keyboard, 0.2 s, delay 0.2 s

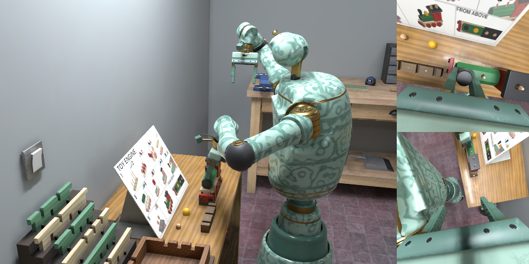R 200 420 1767, -6 94 -32, -98 0 19, 80. L 46 722 1462, -30 95 7, 22 0 97, 26. Base. Camera 843, 0 35 94, 100 -1 0

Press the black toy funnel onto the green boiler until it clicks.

L> d1 r3 s1 e7 x26
